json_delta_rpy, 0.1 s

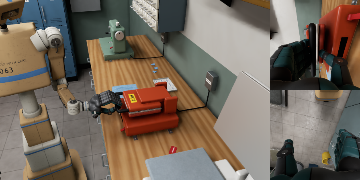R 662 -241 214, 0 0 -100, 0 100 0, 156, tips 0 -96 181, 43 93 184, 14 93 184, -14 93 184, -43 93 184. L 343 507 162, 19 98 -10, -2 -9 -100, 26, tips 0 27 181, 43 -26 184, 14 -26 184, -14 -26 184, -43 -26 184. Camera 1400 131 1002, -75 36 -55, 44 90 -1

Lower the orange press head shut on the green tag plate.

{"left": {"position": {"x": -0.1, "y": -1.0, "z": 0.7}, "rotation": {"roll": -0.6, "pitch": 0.1, "yaw": 0.0}, "grip": 0.38, "thumb": {"thumb_x": 0.0, "thumb_y": 5.5, "thumb_z": 0.1}, "index": {"index_x": 0.0, "index_y": -5.7, "index_z": -0.1}, "middle": {"middle_x": 0.0, "middle_y": -5.7, "middle_z": -0.1}, "ring": {"ring_x": 0.0, "ring_y": -5.2, "ring_z": -0.1}, "little": {"little_x": 0.0, "little_y": -4.7, "little_z": -0.1}}}
